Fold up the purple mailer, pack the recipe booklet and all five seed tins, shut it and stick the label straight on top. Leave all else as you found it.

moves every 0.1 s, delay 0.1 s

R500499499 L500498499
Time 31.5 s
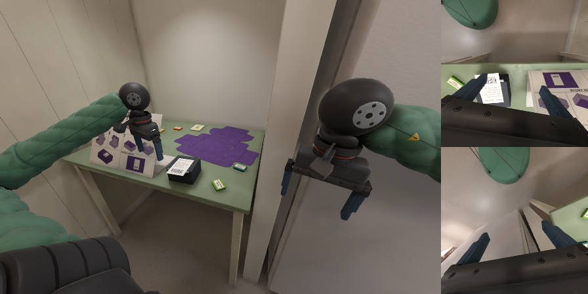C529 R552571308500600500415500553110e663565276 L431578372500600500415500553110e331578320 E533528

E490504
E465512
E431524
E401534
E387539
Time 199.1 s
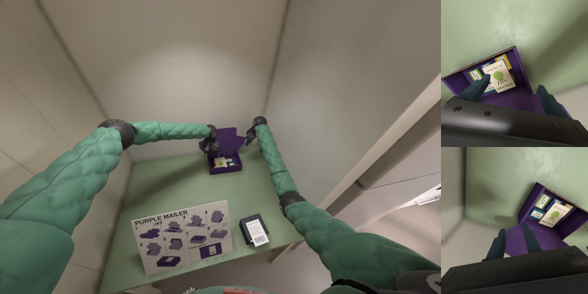C542 R551678457480596519438503421035e581653323 L480690438502600503412500548098e402580350 E495541

R504483506498482501500 L474486502500517495500
R504484507499482501500 L472487502501517493500
R503487507499482501500 L474487502503515491500e479507491
R501488509499482502500 L474487501504514489500e477508490
R499489510499482502500 L475486502504514488500
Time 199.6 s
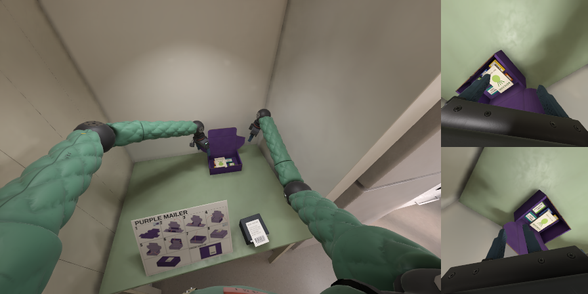C542 R553671462473596509468500405035e585643332 L467684440517599504431509572098e385580344 E495541

R498491511500482503500 L476487501505513488500
R497492513500482503500 L476487502506513488500
R495495514500483503500 L479488504507513489500
R494497515501483504500 L482490506507513489500
R494498516501482504500 L486492510507513488500
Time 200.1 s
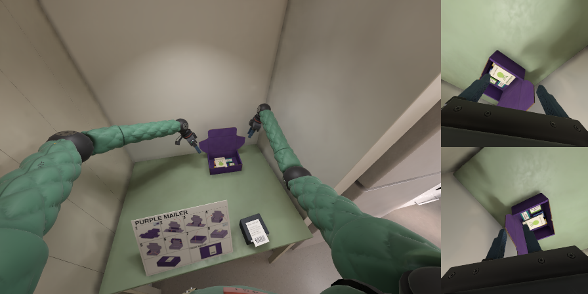C542 R552669470466594498501499400035e583630343 L455678443538592507454512588098e371585335 E495541

R494498514501484504500 L490493513508512489500
R496497508501490503500 L493494517509511489500
L496495520509511489500e522524505
R501498498 L500497522510511489500e530524509
R501498498 L501497523510511490500
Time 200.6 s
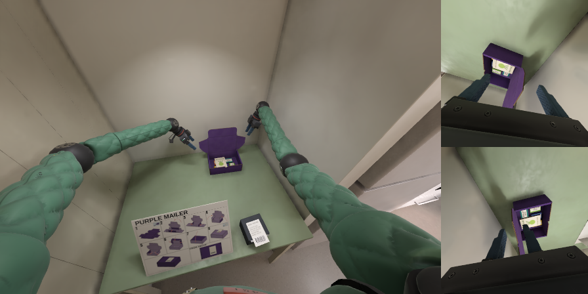C542 R550669474463593493517500402035e580621349 L452676453558581510477505597098e373595333 E495541

L501499514507507494500
R500498499500500500500
L500498499
hold
hold
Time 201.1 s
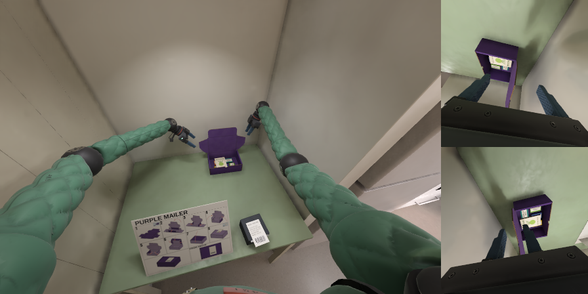C542 R550669474463593493517500402035e580621349 L452676457563577511483500599098e376599333 E495541

hold
hold
L501498499500500500460
L501498499500500500460
L500498498500500500460
L500498498500500500463
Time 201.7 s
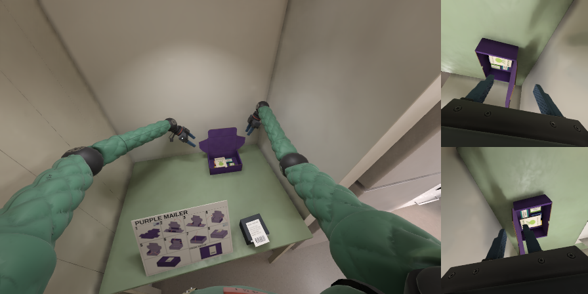C542 R550669474463593493517500402035e579621349 L452676457563577511483500599058e376599333 E495541

hold
hold
R497506498 L504502501
R491520498499500500500 L512513504499500500500
R487530498498500500500 L518520505
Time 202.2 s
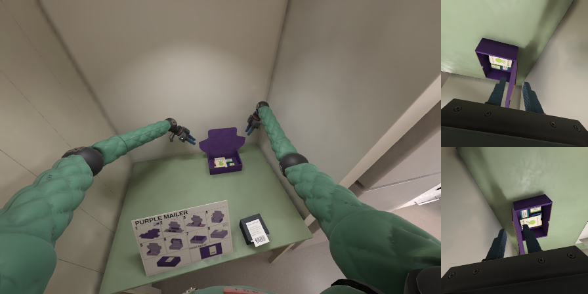C542 R549671474463593493517500401035e578621350 L453677457563577511483500599036e380601335 E495541

R487530498 L518520504499500500500
R490524496 L515515503
R492517495 L512511500
R494510494 L509507499
R497502495
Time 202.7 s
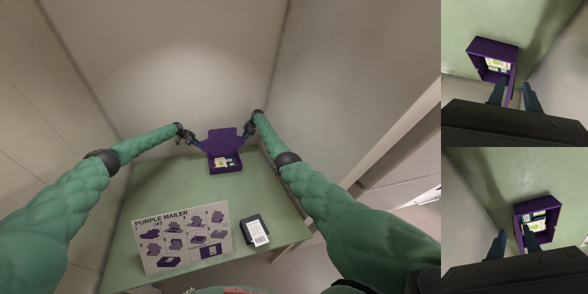C542 R543686474464593491517498402035e572620350 L461687459564577509483502599036e389606336 E495541

hold
L499498499
hold
hold
hold
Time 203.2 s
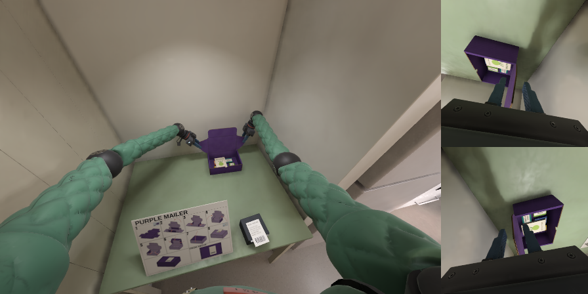C542 R543687474464593492517498402035e572620350 L462688460564577510483502599036e390606337 E495541

hold
hold
hold
R500497497500500500465 L500497498500500500465
hold
L500498499
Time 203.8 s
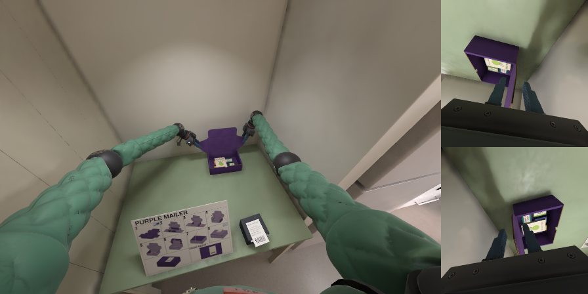C542 R543686474464593491517498402020e572620351 L462688459564577509483502599023e389606337 E495541

hold
hold
hold
R499498496501501501500 L500498498500499500500
R500498495501507500500 L501498496500493500500e507500502
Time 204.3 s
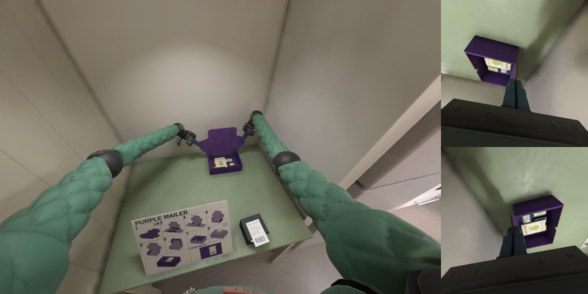C542 R543686474464593491517498402002e572620351 L462688460564577510483502598002e389606337 E495541

R500498493500514500500 L501498492500486500500
R499498491500518500500 L502498490500482500500
R499498491500518500500 L502498490500482500500
R499499491500518500500 L504498491499483500500
R499499492500516500500 L504498492499484500500
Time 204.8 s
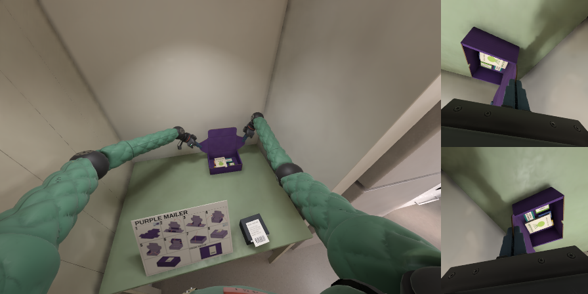C542 R543686471463593502491498400002e577634341 L463688456558577526457501590002e376602332 E495541

R499499493500515500500 L505498492499485500500
R499499493500514500500 L505498492500486500500e503491506
R499499493500513500500 L505498493500488500500
R498499494500512500500 L504498494499489500500
R498499495500511500500 L504498495499489500500
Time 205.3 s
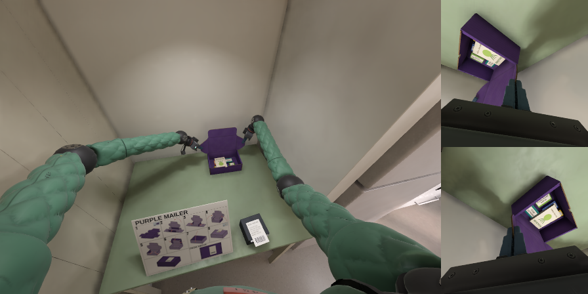C542 R542686468465593511465498406002e577643334 L465688453549577541435501576002e372593333 E495541

R498499495500511500500 L504498495499489500500
R498499495500510500500 L505498495499490500500
R498499494500510500500 L505498494499490500500
R497499494500510500500 L505498494499489500500e512497508
R497499495500511500500 L505498494499489500500e513501508
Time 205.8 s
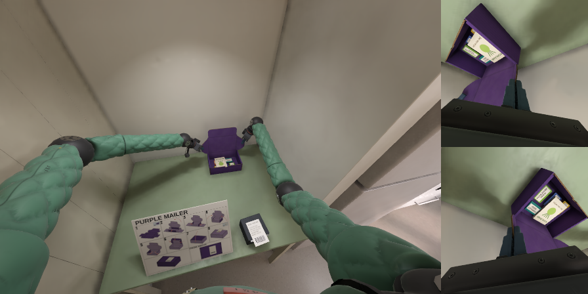C542 R541686466469593518447499415002e577649329 L467688452541577549422501562002e373586336 E495541

R497499494500512500500 L506499494499488501500e512510504
R496499494500513500500 L507499494499487500500e512516502
R495499494500515500500e485503498 L508500494499485500500e513518502
R495499494500516500500e484504497 L509499494499483500500e516518503
R494499494501517500500 L509499494499482500500
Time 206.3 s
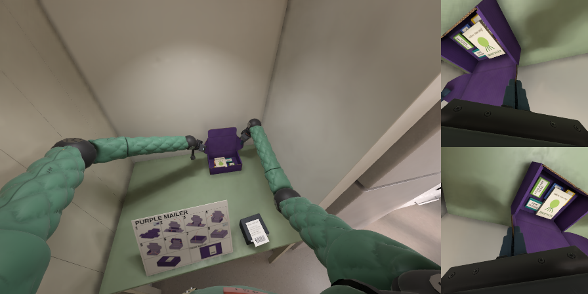C542 R539686463475593525427499431002e572654324 L470687450526577558408501540002e374593335 E495541

R494499494501517500500 L509499495499483500500
R494499493502517500500 L510500495501483500500
R494500492504518501500 L511501494503483500500
R494501491506517502500 L510502493505484501500
R494502491507516502500 L510503492506484500500e524521504
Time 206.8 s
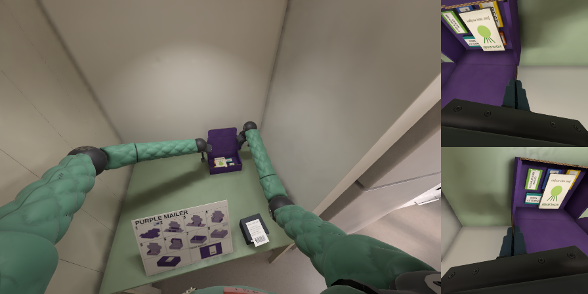C542 R536687460484592535409501458002e566661316 L474688448505575566400500508002e381603335 E495541

R494502492507516502500 L510503493506483500500
R493502492507516503500 L510503494506484499500
R495504492509514503500 L509505494508486500500
R496506491511510504500 L507507492511490500500
R499508489515506504500 L505509490514494501500e516521495
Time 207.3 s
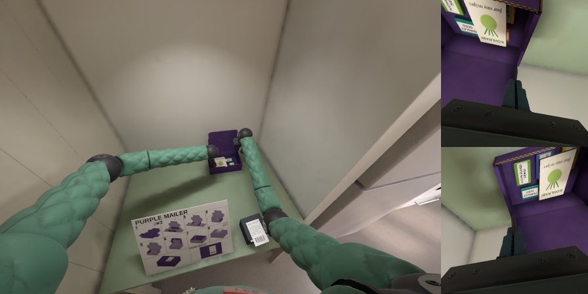C542 R533689457492586551401500486002e560670304 L479690446485565575402500479002e390613335 E495541

R500510487517503504500 L504511488516497502500e513521494
R501511488518501503500 L503512489517499502500e513523493
R501512489518501503500 L503513490517499502500e515524492
R501513490518501503500 L502514491518500503500e517523492
R501514491518500503500 L502515491518501504500e517522492
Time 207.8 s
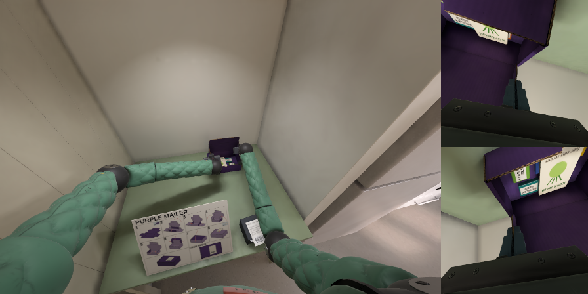C542 R533695452490565575401496490002e561680285 L480696441479539590403504475002e395624331 E495541

R502515492519499503500 L500515491518503505500e516521493
R502513493517499502500 L499514492516505506500e514517494
R501509495511500501500 L499509494510504505500
R500503497504500500500 L500503497
hold
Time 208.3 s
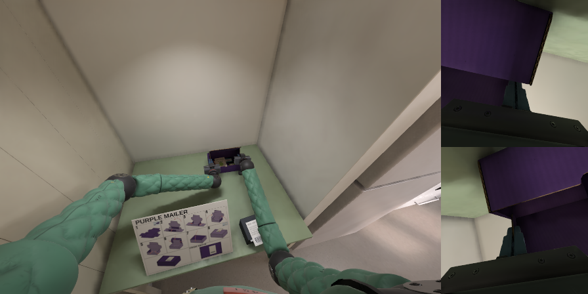C542 R534701449487542590401495488002e562684274 L480703439481512597402501481002e398630329 E495541

hold
R500499499500500500540
R500499499500500500540
R500499499499500499540 L501499498500501499500
R500499499499500499540
R499499499500500500540
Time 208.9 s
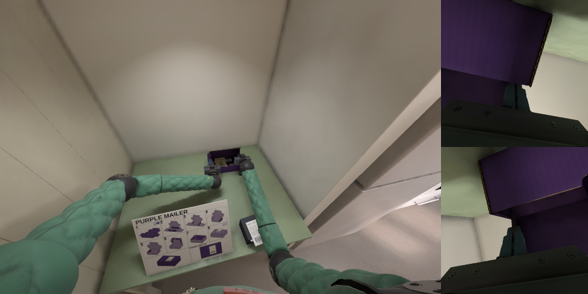C542 R534701449487542590401495487011e563684274 L480703439481512597402501481002e398630329 E495541

R499498500500500500536
R500498499 L500499498500500500500
hold
hold
hold
R501497497
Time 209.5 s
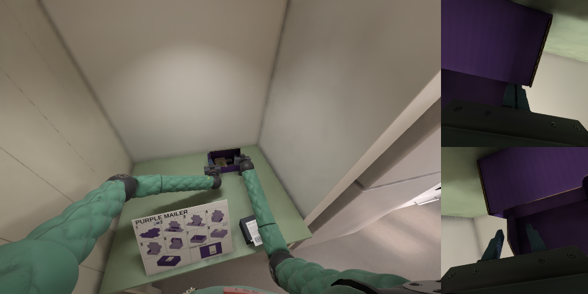C542 R534701449487542590401495487047e563684274 L480703439481512598402501481002e398630328 E495541

R504489481500500499500
R508480463499499498500
R509476458497496493500
R508477466496493487500
R507480476495491485500
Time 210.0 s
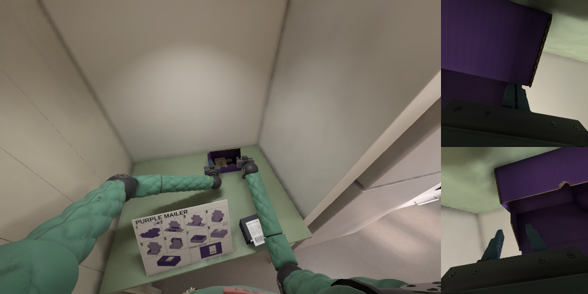C542 R537692433487547587402505482047e572687263 L480703439481512597402501481002e398630329 E495541

R505483483495490485500 L500499500
R504485486495490485500
R503485487494490485500
R501482488494489485500
R499482490495488485500
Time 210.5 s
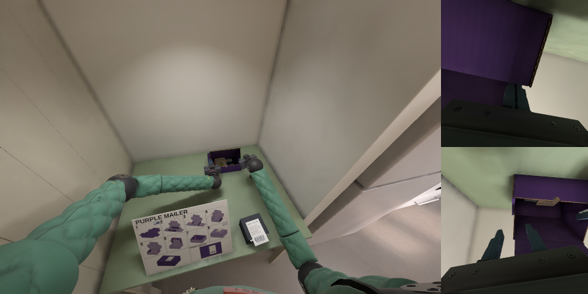C542 R539684426486559580412529463047e592682267 L480703439481512598402501481002e398631329 E495541

R497482492495488485500
R495480494495488485500
R493480496495488486500
R491479498495488486500e513484532
R490478498495487486500
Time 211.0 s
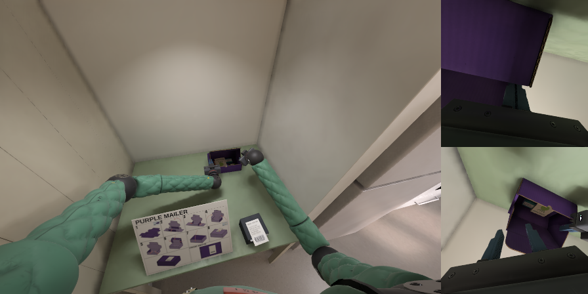C542 R536675423487569571433547442047e605674280 L480703439481512597402501481002e398631329 E495541

R490478498495487486500
R491478498495487487500
R490479498495487488500
R489479499495486487500
R488481501495486488500
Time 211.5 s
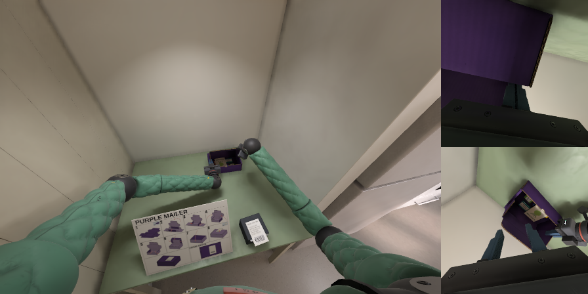C542 R531664422489578561463554425047e611664295 L480703439481512598402501481002e398630328 E495541

R486483505495486489500
R482484508495485489500
R477487513495484489500
R474492517494485489500
R472495521494485490500
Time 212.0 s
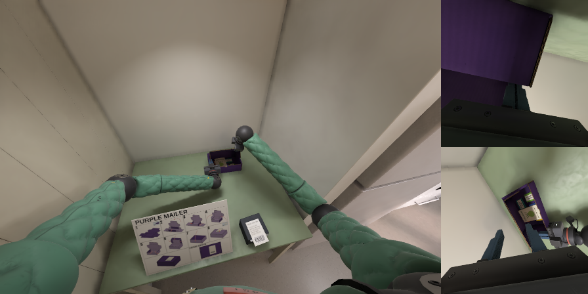C542 R522658428491586551496551414047e608653314 L480703438481512598402501481002e398630328 E495541

R470497526495485490500
R470507530495489493500
R472516532495494496500
R483521513497497498500
R496522489
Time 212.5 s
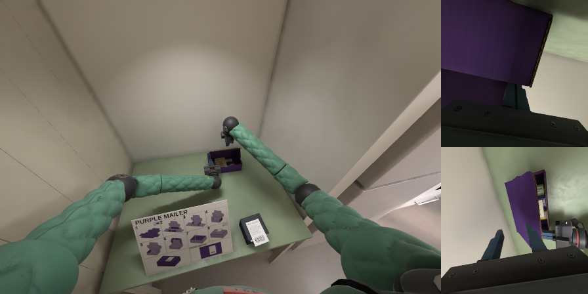C542 R508664442493591541517542411047e595645328 L480703438481512598402501481002e398630327 E495541

R505520480
R505518484e500512488
R502520490499500500500
R500523495498500500500
R499523503496500500500
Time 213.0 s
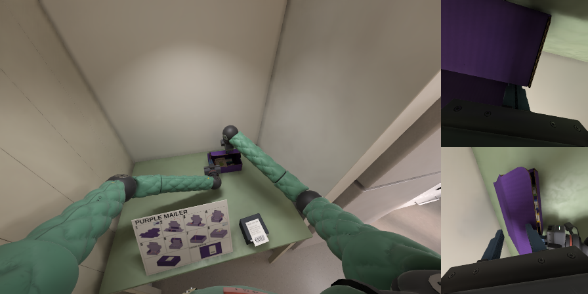C542 R509676436492592539517540410047e597651322 L480703439481512598402501481002e398630328 E495541

R498524509495500499500
R497520511496500499500
R497517510498501499500
R497512509500501500500
R497510509502500501500
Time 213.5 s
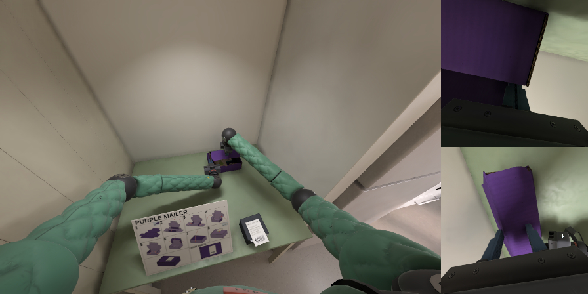C542 R509685440494594533518534408047e592650324 L480703439480512597402500480002e399630328 E495541

R498509509505500501500
R498509509507500501500
R498511509508500502500
R498512510508501502500
R499508507
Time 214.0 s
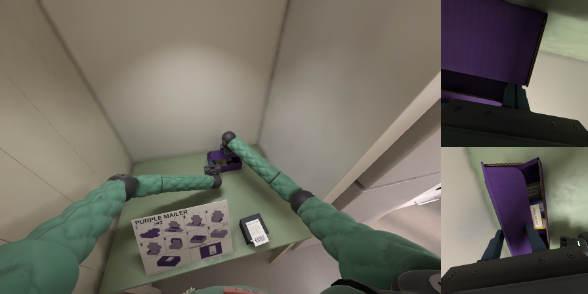C542 R508691445492590542517543411047e591652323 L480703439480512597402500480002e399630328 E495541

R499502502503500500500
hold
hold
L500498499500500500500
hold
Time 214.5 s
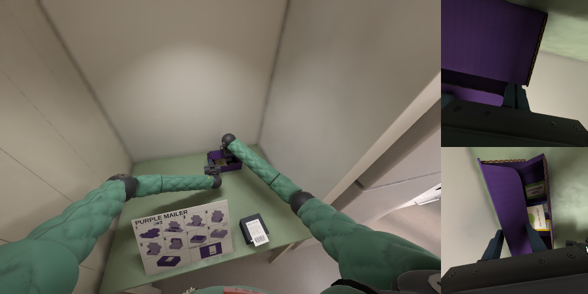C542 R507691445492589544517545412047e591653322 L480703439480512597402499480002e399630328 E495541

hold
R499499500 L499498498
L499498498501500499514
hold
hold
hold
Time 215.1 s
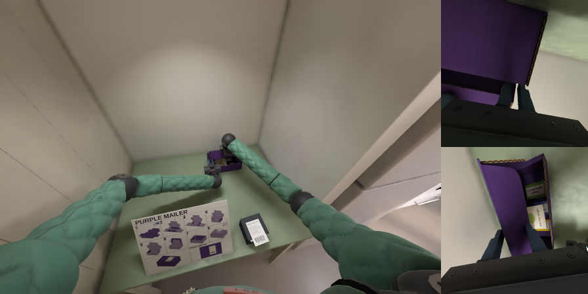C542 R507691446492589544517545412047e591652322 L480703439480512597402500480016e399630328 E495541

hold
L502497482500502499500
R500499499500500500497 L504495459500502498500e485504491
R500503497504500501509 L492492450e476502488
R501508493511501502500 L477488455e467497486
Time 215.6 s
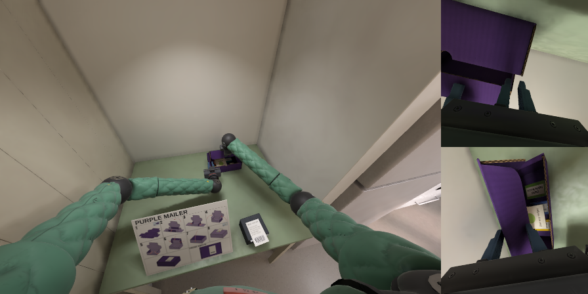C542 R507692446491588546517547413045e592653321 L479702425482513597402502481016e391631324 E495541

R501513491514501503500 L477491471e475497490
R501514492515500504500 L490496488
R502515493515500504500 L498498498
R503516493515500503500
R502516495515500503500 L500499500
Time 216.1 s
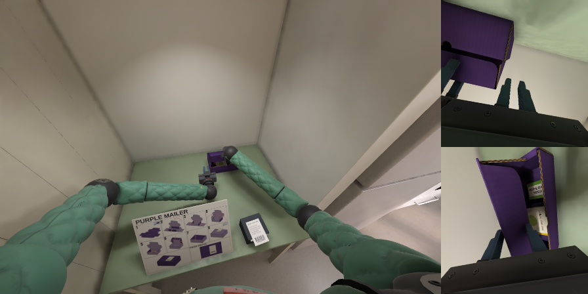C542 R508699442486572568513569429047e598662308 L474699419482512598402502481016e383629322 E495541

R501516495515500504500
R500511496511500503500
hold
hold
hold
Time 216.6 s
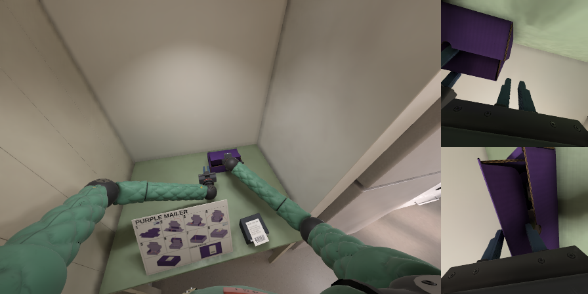C542 R509704441484561578511579440047e598667301 L474699418482512598402502481016e383629322 E495541

R502497494496500499504
R504494490492500498500
R505492489490499497500
R505494489490499497500
R504496490490500497500
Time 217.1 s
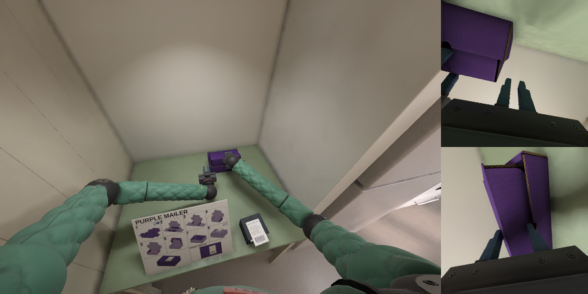C542 R511702437486571569514570430051e602663304 L474699418482512598402502481016e383629322 E495541

R502497492490500497497
R501497493490500498500
R501498493489500498500
R501502493486500497500
R501507493484500497500
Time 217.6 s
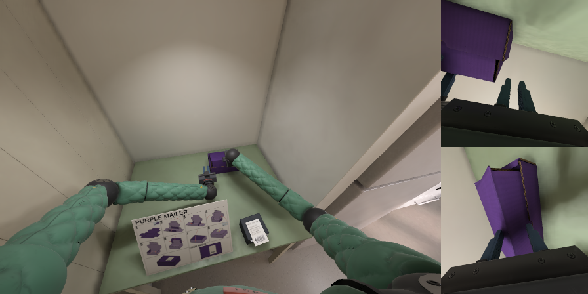C542 R511702434489584553517554418049e601660309 L474699418482512598402502481016e383629322 E495541

R500511494484500497500
R500514496485500497500
R500514497487500497503
R500511498490500498500
R500511498494500499500
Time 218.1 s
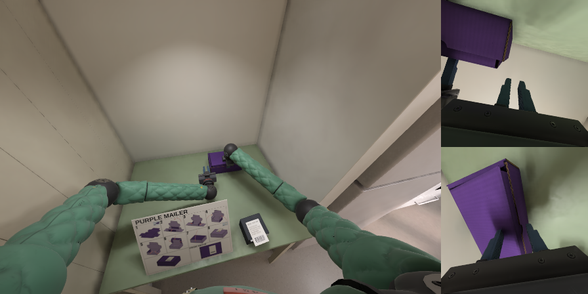C542 R512709432494595530519531407051e595657316 L474699418482512598402502481016e383629321 E495541

R501510499
R501509499
R501509499
hold
hold
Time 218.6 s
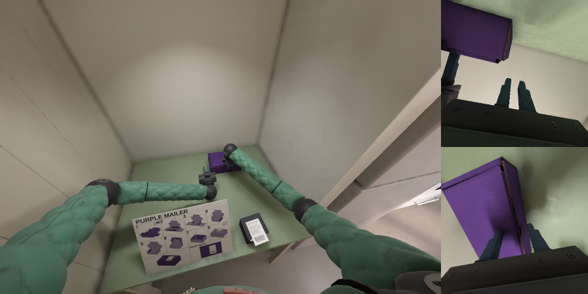C542 R512710433494595530519531407052e594657318 L474699419482512598402502481016e383630323 E495541

hold
hold
R512493500501500500500 L500498499500500500484
R525479502505500500500
R541476508510500502500
R548484510513500503500 L500499499499500500500
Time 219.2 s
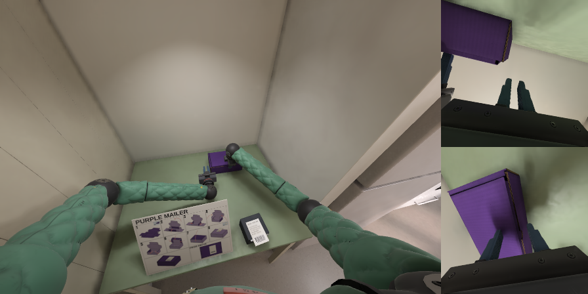C542 R521704433493592538519539410051e604656313 L474700418482513598402502481000e383629321 E495541

R554491512515501503500 L498508506494501499500
R552493513516501503500 L495518515487503497500
R548499515517500504500 L493523520484504496500e501492506
R539507515517499504500 L492524520483504495500e503490508
R522519514518498505500 L496524519483504495500e506492509
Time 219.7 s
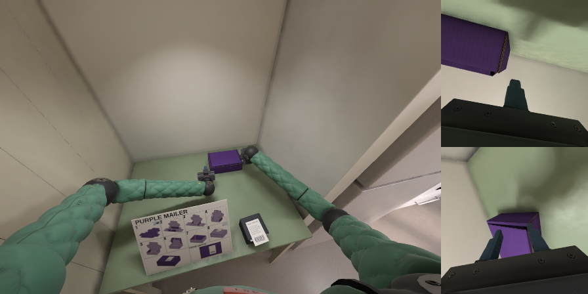C542 R545702441488579560515561423051e622655301 L471708425486531594401503485000e381627323 E495541

R508531512518498506500 L498524518483504495500e509494509
R496534509516497506500 L503520515486504496500e512496510
R491527507513498504500 L505514511490504497500e514496510
R487519502509499503500 L508509506493502498500
R484510498505499502500 L509503504496501499500
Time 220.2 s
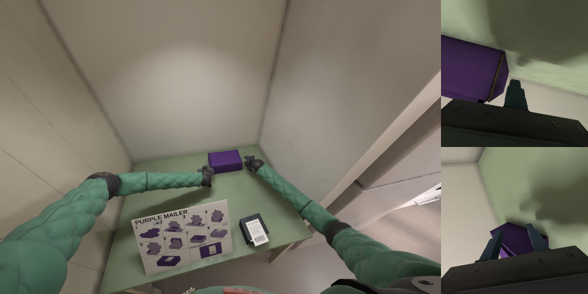C542 R547718447478559578511581442051e616664292 L472719434495554584401506490000e385624327 E495541

R487502498 L508500501
R491499498501500500500 L505499500
R495499498 L503499499
R495499498 L502499500
R496499498 L502499500
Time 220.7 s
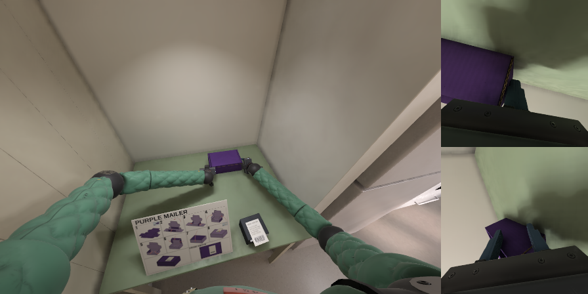C542 R542720447477556580511583445051e612666291 L476720435496556583401507491000e388624328 E495541

L502499499
R497498498
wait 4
R496499498 L502499499
R495498498 L503498499
R494496499498500500500 L503496500498500500500
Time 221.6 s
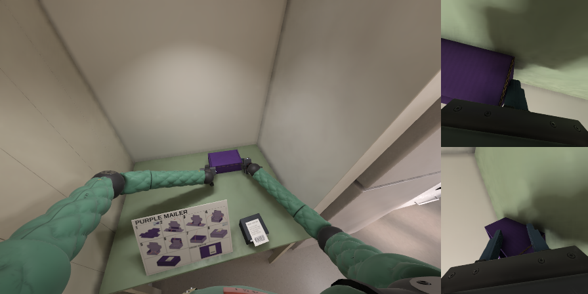C542 R542720446478556580511583445051e612666291 L476720435496556583401507490000e388625328 E495541

R494493501495500500500 L503493501495500499500
R494489502491499499500 L502489503491500498500e505486511
R494485503488499498500e501482530 L502486504488501497500e504480514
R494483505486499498500 L502483506486501497500e504476516
R493483506484499498500 L501483507485500497500e507476517
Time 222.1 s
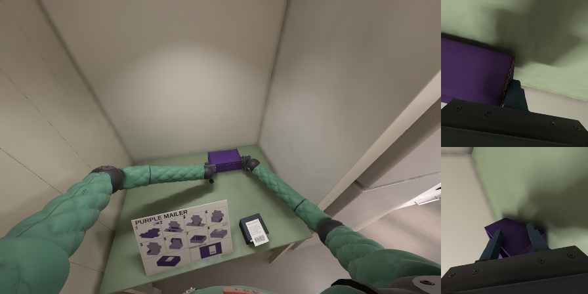C542 R542716448481567571512574434051e614660300 L476717437497567574401508490000e387616332 E495541

R493482507484499498500 L501482508485500496500e509476517
R493482508483498498500 L501483509484500496500
R493483509483498498500 L501483510484500496500
R492483510483499497500 L500483511484500496500
R492485510483499497500 L500484511484500497500
